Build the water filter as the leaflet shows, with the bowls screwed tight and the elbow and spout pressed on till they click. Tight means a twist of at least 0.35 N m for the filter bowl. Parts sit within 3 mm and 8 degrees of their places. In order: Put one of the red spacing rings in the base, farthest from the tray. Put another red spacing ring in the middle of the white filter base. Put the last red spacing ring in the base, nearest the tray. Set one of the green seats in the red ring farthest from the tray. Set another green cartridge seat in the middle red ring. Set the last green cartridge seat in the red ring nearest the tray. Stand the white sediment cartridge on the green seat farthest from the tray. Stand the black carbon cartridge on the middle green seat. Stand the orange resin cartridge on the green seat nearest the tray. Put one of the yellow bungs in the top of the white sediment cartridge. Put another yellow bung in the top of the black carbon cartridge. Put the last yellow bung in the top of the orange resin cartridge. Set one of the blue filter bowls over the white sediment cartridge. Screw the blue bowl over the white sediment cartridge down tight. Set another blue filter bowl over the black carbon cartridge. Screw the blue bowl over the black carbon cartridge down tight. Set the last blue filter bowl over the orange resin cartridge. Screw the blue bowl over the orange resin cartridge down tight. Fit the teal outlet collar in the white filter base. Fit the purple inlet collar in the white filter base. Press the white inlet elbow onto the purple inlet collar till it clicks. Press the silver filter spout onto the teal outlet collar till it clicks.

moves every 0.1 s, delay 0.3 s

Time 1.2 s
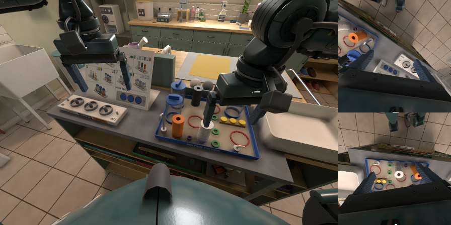C546 R538564303500600500400500494110e612519291 L457551324501600500400501493110e394507283 E496546

hold
R500497500 L500497500
R500490500e500491500 L500490500e500491500
R500484500e500483500 L500483500e500483500
R500482500e500480500 L500482500e500480500
R500486500e500485500 L500487500e500485500
L500494500e499493500
L500499500
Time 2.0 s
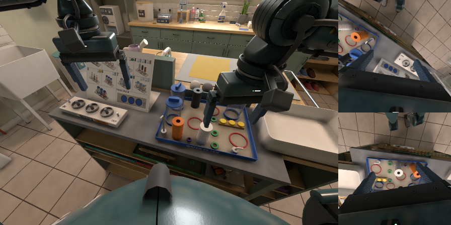C546 R538563303500600500400500494110e612518291 L457551324501600500400501493110e394506283 E496546

R500500500
hold
hold
L479500492
L457500483
L448499479
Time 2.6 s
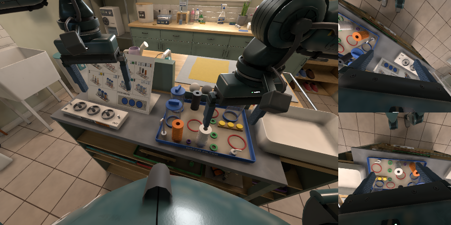C546 R538564303500600500400500494110e612519291 L457551324501600500400501493110e394507283 E496546

L449499480e467514462
L450500481e471515461
L450500481e474518461
L449500480e478520462
L449500480e482520462
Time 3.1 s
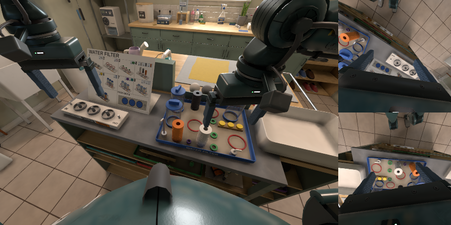C546 R538564303500600500400500494110e612519291 L437551316501600501400501493110e380513269 E496546

L449500480
L452500481
L463499486
L476499491
L481500494
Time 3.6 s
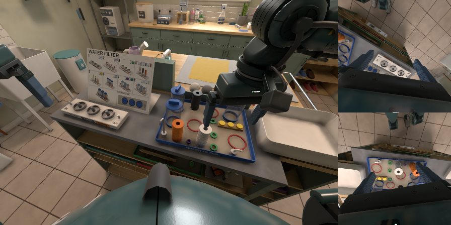C546 R538564303500600500400500494110e612519291 L409551305501600501400501493110e368523248 E496546

L482500494
L481500493e499501487
L485500494e500498487
hold
hold
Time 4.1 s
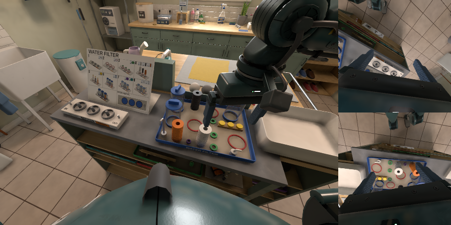C546 R538564303500600500400500494110e612518291 L393551299501600501400501493110e366530237 E496546

hold
L500500500
hold
R498500498499500501500
R495501496497501504500
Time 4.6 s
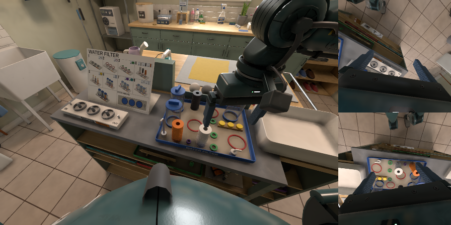C546 R538564303500600500400500494110e612519291 L391551298501600501400501493110e366530235 E496546

R492501493495502507500
R488501490493503509500
R485500487492505512500
R482497485489506514500
R479494483487507516500
R475490482485509519500e509510492
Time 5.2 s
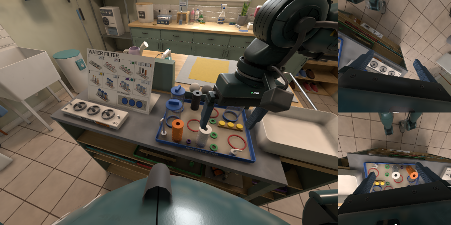C546 R535564300491599493400491497110e613521290 L391551298500600500400500493110e366529235 E496546

R473485482483511521500e512510489
R473479485482513523500
R473472489479515524500
R474465494477517525500
R476459501475520526500
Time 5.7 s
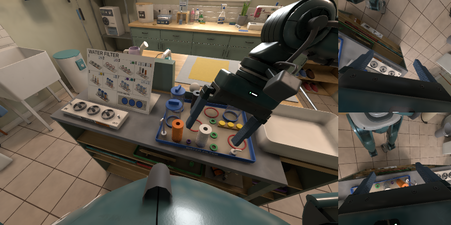C546 R523560290458587473409462518110e618526287 L391551298500600500400501493110e366529235 E496546

R480455510473523526500
R487452521471525526500
R496451533470527526500
R505454544468529526500
R516460553466531525500
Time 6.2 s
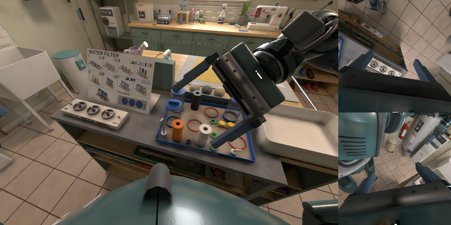C546 R509540289416542467447447566110e624533279 L391551298500600500400501493110e366529235 E496546

R527469561465533524500
R538481566464534523500
R549496568462534521500
R559511565461535519500
R566525559461536518500
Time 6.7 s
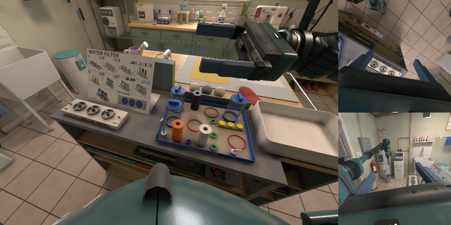C546 R514518314401490513513491599110e630539266 L391551298501600500400501493110e366529235 E496546

R573538549460537517500
R578550536458537517500
R582558521457537518500
R583561505458538519500e501487472 Le501500500
R584560489458540522500e499482473
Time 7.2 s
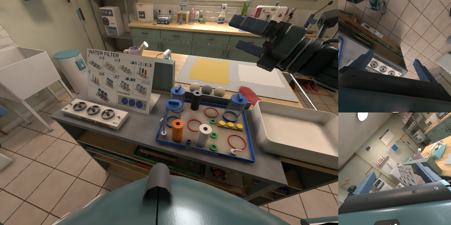C546 R546526347437495578557564550110e634538251 L391551298501600501400501493110e366529235 E496546

R580555474460542524500e498481474
R573544462464544526500e497482475
R564535453468546527500e496482476
R554524448472547526500e495482478
R543514447477547525500e494484480
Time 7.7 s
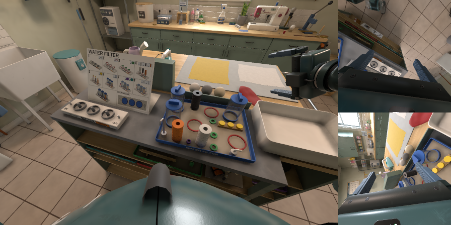C546 R591557347493552585525584451110e634530236 L391551298500600500400501493110e366529235 E496546

R533505450481545523500e493484483
R524499453483542520500e493484486
R517495457486539517500e493485487
R511491462488535515500e493486488
R506489466489531513500
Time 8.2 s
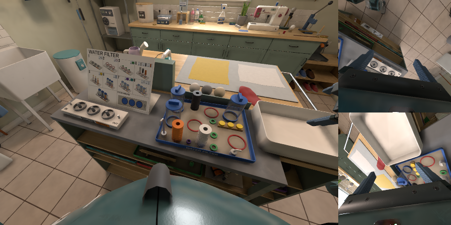C546 R618568320516589543437543435110e631521224 L391551298500600500400501493110e366529235 E496546

R503488470490527511500
R501489474491524509500
R500489478493521507500
R499490482494517506500
R498491486495513505500
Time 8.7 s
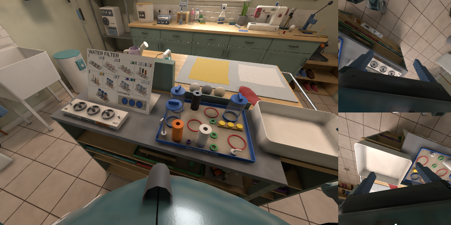C546 R624563298508599511401509487110e627513216 L391551298500600500400500493110e366529235 E496546

R498493490496509503500
R499496494497506502500
R499498497499503501500
hold
hold
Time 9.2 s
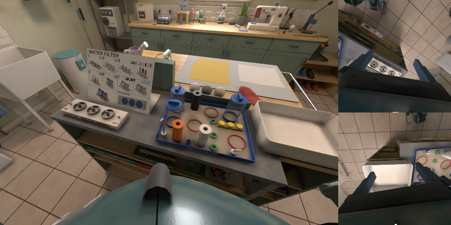C546 R623558290501600501401501512110e625510214 L391551298500600500400500493110e366529235 E496546

hold
hold
B502503502
B505508504
B508513507
B510517509
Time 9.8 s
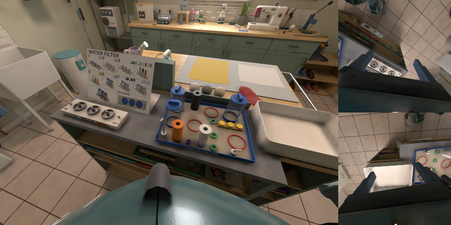C546 R623558290500600500401500514110e625509214 L391551298500600500400500493110e366529235 E496546

B512521511
R500500500 B514524513
B516527515
B518530517
B520533518
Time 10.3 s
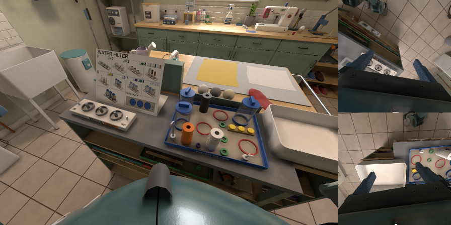C546 R623558290500600500401500514110e625509214 L391551298500600501400500493110e366529235 E496546

B521536519
B522537520
B522538520
B522538521
B522538521
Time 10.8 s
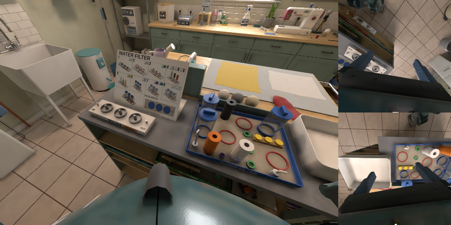C546 R623558290500600500401500514110e627509212 L391551298500600501400500493110e368529235 E496546

B522537520
B521535519
B520534518
B518532517
B517529516
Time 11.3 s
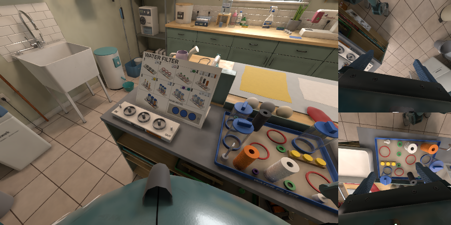C546 R623558290500600500401500514110e627509212 L391551298501600500400501493110e368529235 E496546

B515525514
B513522512
B511518510
B509514508
B506509505
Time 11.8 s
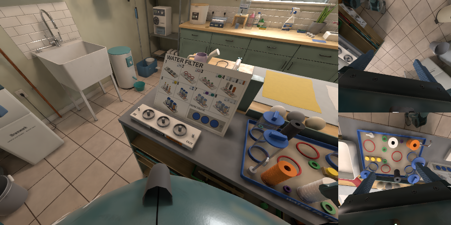C546 R623558290500600500401500514110e626509213 L391551298501600500400501493110e367529235 E496546

B503505503
hold
hold
hold
hold
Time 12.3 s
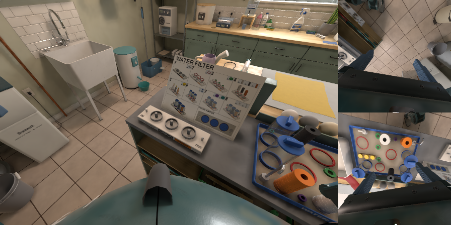C546 R623558290500600500401500514110e625509214 L391551298501600500400501493110e366529235 E496546

hold
E492500
E468500
E435500
E404500
E385500
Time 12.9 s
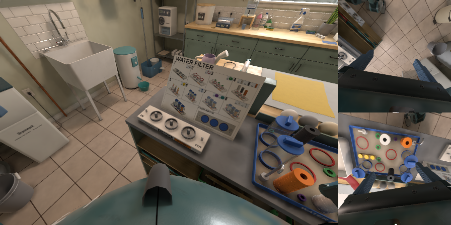C546 R622558290500600500401500514110e625509215 L390551297500600500400500492110e366529234 E496546

E383500
E400500
E432500
hold
hold
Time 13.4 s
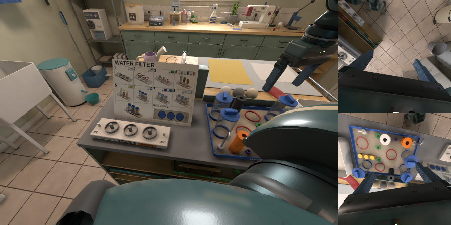C546 R581558340500600500406500467110e618509274 L372551239500600501415500447110e379529172 E469546

hold
hold
hold
hold
R508510501500498500488
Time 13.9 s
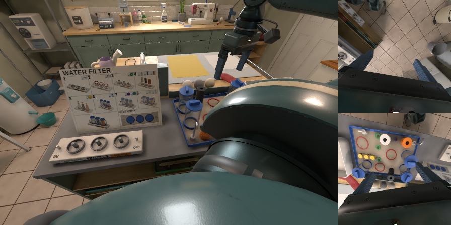C546 R553558356500600500416500446110e605509300 L373551209500600501430500429110e396529145 E455546

R518520502500496500500
R527530504500494500500
R533537505501493500500
R536540505501493500500
R536540505500492500500
R536540505500492499500
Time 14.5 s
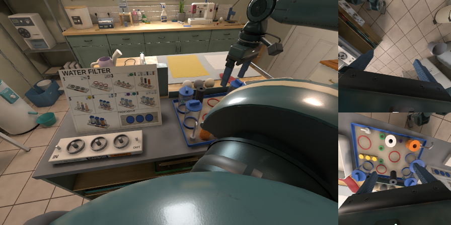C546 R564570357500600500421500439098e607511295 L373551209500600501430501429110e396529145 E455546

R536540505501492499500
R536540505501492499500
R536541505500492500500
R535540505500493500500
R536540505501493499500
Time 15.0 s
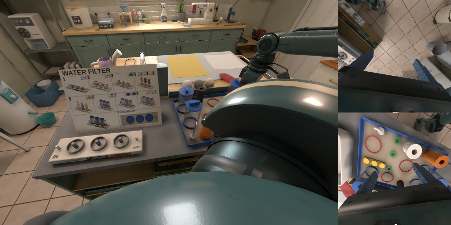C546 R584592360500600500432500427098e609515292 L373551209500600501430501429110e396529145 E455546

R535541505501492499500
R533540504500492499500
R526535503500494500500
R517527503501497500500
R509514502501499499500
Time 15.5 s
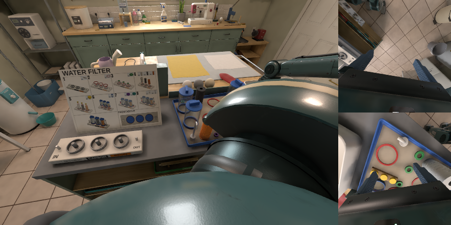C546 R601612362500600500442500419098e610521295 L373551209500600501430501429110e396529145 E455546

R502504500
hold
hold
R500504499
R500509499
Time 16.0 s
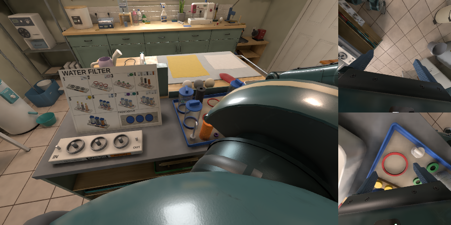C546 R607622363500600500446500416098e610526300 L373551209500600501430501429110e396529145 E455546

R500515500
R500518500
R500514500
R500507500
hold
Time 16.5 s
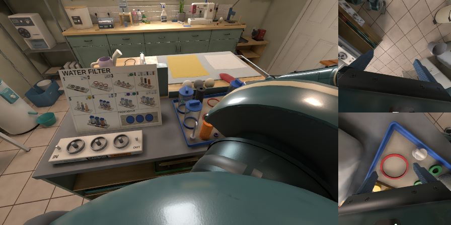C546 R607627362500600500445500416098e609527301 L373551209500600501430501429110e396529145 E455546

hold
R500500500499500499496
hold
R500500500500500500496
hold
R500500500500500500496
